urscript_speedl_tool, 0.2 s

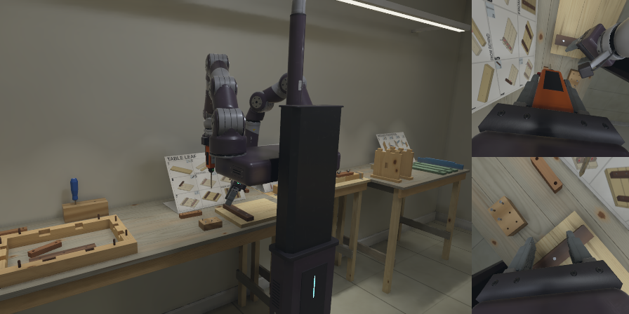R -27 506 1465, -43 90 -2, -5 0 100, 62. L -113 321 1517, 1 100 1, 55 0 -83, 46. Base. Camera 1414, 0 20 98, 100 -2 0

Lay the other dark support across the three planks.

speedl(in_tool([0.204, -0.101, 0.090, 0.11, 0.04, -0.27]), a=5) # right
rq_move(86) # right
speedl(in_tool([-0.007, -0.017, -0.005, 0.00, 0.00, 0.00]), a=5) # left
rq_move(156) # left
set_base([0.000, 0.000, 0.00])
